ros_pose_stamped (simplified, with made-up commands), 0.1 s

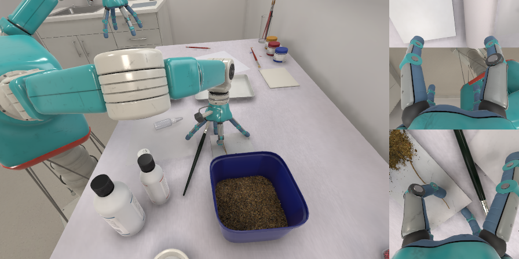R 402 -527 7, -22 -17 -96, 61 74 -27, 42, tips 0 -27 111, 96 0 109, 0 29 111, -96 0 109. L 418 -36 262, 0 0 -100, 0 -100 0, 126, tips 0 73 123, 73 0 123, 0 -73 123, -73 0 123. Camera 88 -803 444, 46 57 -68, 72 -69 -8
right_pose: {position: {x: 0.4025, y: -0.5271, z: 0.0073}, orientation: {x: -0.340, y: -0.930, z: 0.118, w: 0.074}}
right_gripper: {position: 0.0423}
right_thumb: {thumb_x: 0.0000, thumb_y: -0.0272, thumb_z: 0.1114}
right_index: {index_x: 0.0958, index_y: 0.0000, index_z: 0.1087}
right_middle: {middle_x: 0.0000, middle_y: 0.0285, middle_z: 0.1112}
right_ring: {ring_x: -0.0956, ring_y: 0.0000, ring_z: 0.1091}
left_pose: {position: {x: 0.4176, y: -0.0359, z: 0.2620}, orientation: {x: 1.000, y: 0.001, z: -0.001, w: 0.000}}
left_gripper: {position: 0.1261}
left_thumb: {thumb_x: 0.0000, thumb_y: 0.0727, thumb_z: 0.1231}
left_index: {index_x: 0.0728, index_y: 0.0000, index_z: 0.1231}
left_middle: {middle_x: 0.0000, middle_y: -0.0728, middle_z: 0.1231}
left_ring: {ring_x: -0.0728, ring_y: 0.0000, ring_z: 0.1231}

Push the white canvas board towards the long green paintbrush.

right_pose: {position: {x: 0.3994, y: -0.5294, z: 0.0080}, orientation: {x: -0.344, y: -0.926, z: 0.135, w: 0.079}}
right_gripper: {position: 0.0412}
right_thumb: {thumb_x: 0.0000, thumb_y: -0.0277, thumb_z: 0.1113}
right_index: {index_x: 0.0961, index_y: 0.0000, index_z: 0.1081}
right_middle: {middle_x: 0.0000, middle_y: 0.0267, middle_z: 0.1111}
right_ring: {ring_x: -0.0973, ring_y: 0.0000, ring_z: 0.1074}
left_pose: {position: {x: 0.4175, y: -0.0362, z: 0.2621}, orientation: {x: 1.000, y: 0.001, z: 0.000, w: 0.000}}
